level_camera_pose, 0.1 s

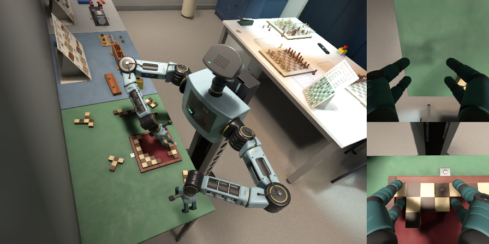R 94 1064 756, 50 84 23, 41 0 -91, 82, tips 19 -50 131, 19 48 131, -19 49 131, -19 -50 131. L 189 1010 366, 0 100 0, -40 0 91, 59, tips 19 38 131, 19 -37 131, -19 -38 131, -19 38 131. Base. Camera 1101, 14 76 63, 98 -18 0
R523766439550584523541500409082t500500500i500500500m500500500r500500500 L547752341500600500460500591059t500500500i500500500m500500500r500500500 B500500500

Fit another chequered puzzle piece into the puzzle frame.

R523766439550584523541500409086t500499500i500502500m500502500r500498500
